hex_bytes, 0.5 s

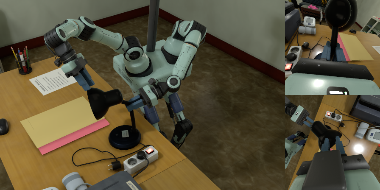R -240 761 1113, 49 85 -20, -39 0 -92, 23. L -90 920 1173, -90 26 -36, -38 -6 92, 17. Camera 1105, -2 59 81, 100 3 0

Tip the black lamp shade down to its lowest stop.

6E986F8EF800800800C188008007FF800800800FFF
